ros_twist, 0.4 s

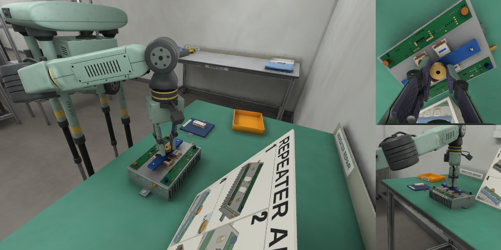R 724 -84 95, 0 0 -100, 36 93 0, 24. Base. Camera 1020 -356 410, -54 66 -52, 76 64 3

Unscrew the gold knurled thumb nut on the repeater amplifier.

twist: {linear: {x: 0.001, y: -0.001, z: 0.000}, angular: {x: 0.02, y: 0.00, z: 2.08}}
gripper: {position: 0.000}
cmd_vel: {linear: {x: 0.000, y: 0.000}, angular: {z: 0.000}}
